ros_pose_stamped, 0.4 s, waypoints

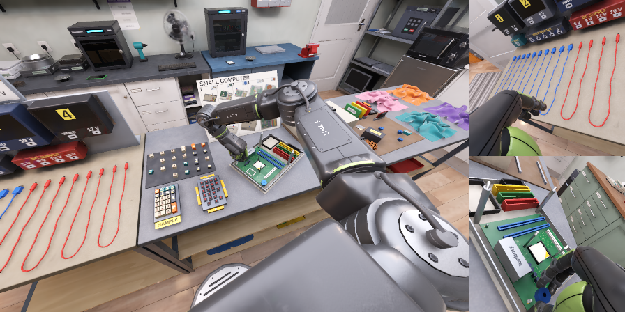R 483 -257 65, 0 0 -100, -72 -70 0, 13, tips 14 34 124, 24 62 125, 6 61 125, -10 43 56, -22 42 51. L 349 471 219, 0 0 -100, -82 -57 1, 96, tips 15 12 123, 21 -106 124, 4 -106 125, -13 -107 122, -28 -104 102. Base. Head -28 48. Camera 93 -35 571, 59 -32 -74, -47 -88 0
right_pose: {position: {x: 0.4829, y: -0.2570, z: 0.0646}, orientation: {x: 0.922, y: -0.388, z: 0.002, w: 0.002}}
right_gripper: {position: 0.0126}
right_thumb: {thumb_x: 0.0144, thumb_y: 0.0338, thumb_z: 0.1240}
right_index: {index_x: 0.0241, index_y: 0.0618, index_z: 0.1254}
right_middle: {middle_x: 0.0058, middle_y: 0.0611, middle_z: 0.1249}
right_ring: {ring_x: -0.0098, ring_y: 0.0430, ring_z: 0.0558}
right_little: {little_x: -0.0218, little_y: 0.0419, little_z: 0.0510}
left_pose: {position: {x: 0.3493, y: 0.4710, z: 0.2191}, orientation: {x: 0.885, y: -0.465, z: -0.001, w: 0.003}}
left_gripper: {position: 0.0960}
left_thumb: {thumb_x: 0.0151, thumb_y: 0.0120, thumb_z: 0.1231}
left_index: {index_x: 0.0211, index_y: -0.1057, index_z: 0.1242}
left_middle: {middle_x: 0.0040, middle_y: -0.1062, middle_z: 0.1253}
left_ring: {ring_x: -0.0125, ring_y: -0.1069, ring_z: 0.1215}
left_little: {little_x: -0.0281, little_y: -0.1044, little_z: 0.1022}
base: {forward: 0.0000, left: 0.0000, turn_left: 0.000}
head: {pan: -0.490, tilt: 0.837}

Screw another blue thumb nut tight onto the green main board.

right_pose: {position: {x: 0.4828, y: -0.2576, z: 0.0568}, orientation: {x: 0.922, y: -0.387, z: 0.001, w: 0.001}}
right_gripper: {position: 0.0000}
right_thumb: {thumb_x: 0.0154, thumb_y: 0.0480, thumb_z: 0.1195}
right_index: {index_x: 0.0226, index_y: 0.0546, index_z: 0.1231}
right_middle: {middle_x: 0.0057, middle_y: 0.0546, middle_z: 0.1221}
right_ring: {ring_x: -0.0099, ring_y: 0.0432, ring_z: 0.0557}
right_little: {little_x: -0.0214, little_y: 0.0419, little_z: 0.0510}
left_pose: {position: {x: 0.3491, y: 0.4701, z: 0.2193}, orientation: {x: 0.885, y: -0.465, z: -0.001, w: 0.002}}
